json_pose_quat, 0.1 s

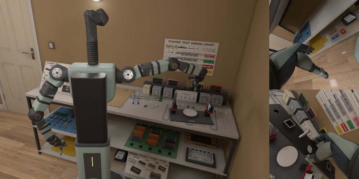R 300 -750 1029, 0 1 -100, 99 -16 0, 47, tips 13 8 105, 19 68 105, 6 68 105, -8 36 46. L 167 303 528, 1 -2 -100, -100 0 -1, 81, tips 13 10 103, 18 -89 104, 3 -90 105, -11 -90 102. Base. Camera -1079 -199 1620, 91 -5 -40, -4 -100 3
{"right": {"position": [0.300, -0.750, 1.029], "rotation": [0.004, -0.761, -0.649, -0.003], "gripper": 0.047, "thumb": [0.013, 0.008, 0.105], "index": [0.019, 0.068, 0.105], "middle": [0.006, 0.068, 0.105], "ring": [-0.008, 0.036, 0.046]}, "left": {"position": [0.167, 0.303, 0.528], "rotation": [0.002, 0.706, -0.708, 0.010], "gripper": 0.081, "thumb": [0.013, 0.010, 0.103], "index": [0.018, -0.089, 0.104], "middle": [0.003, -0.090, 0.105], "ring": [-0.011, -0.090, 0.102]}, "base": [0.000, 0.000, 0.000]}

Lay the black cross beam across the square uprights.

{"right": {"position": [0.299, -0.750, 1.021], "gripper": 0.032, "thumb": [0.014, 0.029, 0.102], "index": [0.018, 0.057, 0.103], "middle": [0.005, 0.058, 0.103]}}
